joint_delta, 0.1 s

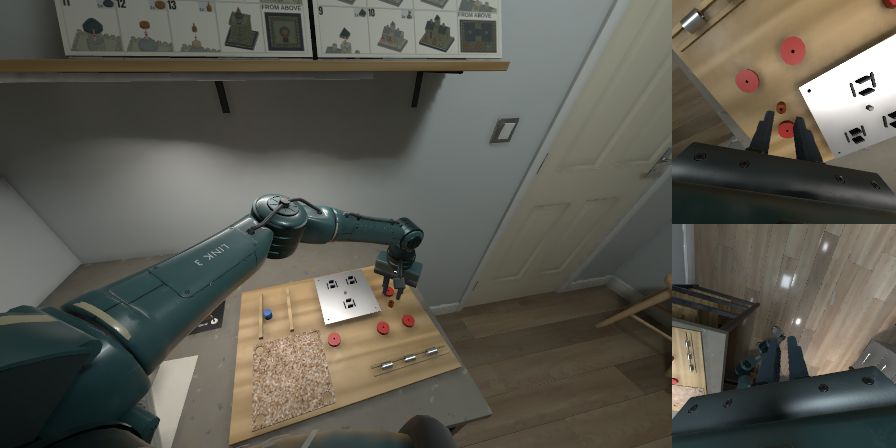R joints 106 103 -90 120 -86 106 -132, 285 -467 283, 0 -1 -100, -50 -86 1, 12. L joints 83 1 -112 52 98 -69 42, 550 14 66, -1 1 -100, 15 99 0, 28. Torso joints 447. Base. Camera 112 29 592, 77 27 -58, 33 -94 0

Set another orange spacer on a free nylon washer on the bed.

L494496499493498503498500 B500500500
